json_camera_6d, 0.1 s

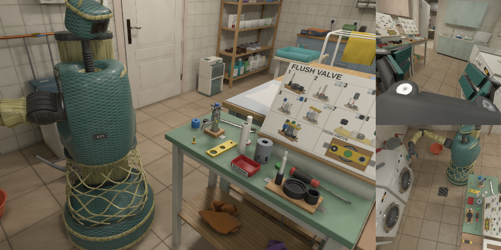R -604 81 532, 91 29 -31, -42 54 -73, 112. Camera 587, 3 -87 -48
{"arm": {"position": [-0.604, 0.081, 0.532], "rotation": [0.041, -0.790, -0.611, -0.420, 0.541, -0.728], "gripper": 0.112}}

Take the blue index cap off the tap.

{"arm": {"position": [-0.604, 0.081, 0.533], "rotation": [0.041, -0.790, -0.611, -0.420, 0.541, -0.728], "gripper": 0.112}}
